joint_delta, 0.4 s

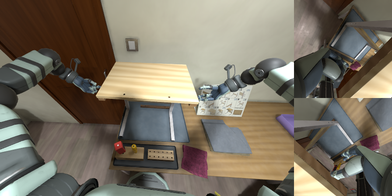R joints 127 50 54 76 61 -62 39, 523 -234 456, 0 98 -18, 1 -18 -98, 52, tips 14 6 105, 17 76 108, 4 65 103, -8 34 56. L joints 129 47 39 62 69 -75 17, 516 311 456, 0 -99 -15, -3 -15 99, 0, tips 17 -37 68, 15 -38 104, 5 -37 62, -8 -34 55. Torso joints 831. Base. Head 6 48. Camera 134 8 822, 67 6 -74, 10 -100 0

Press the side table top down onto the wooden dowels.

R500500500500500500500529t499483497i503513496m502524501r500500500 Lt500500500i500498500m500500500r500500501 B500500500
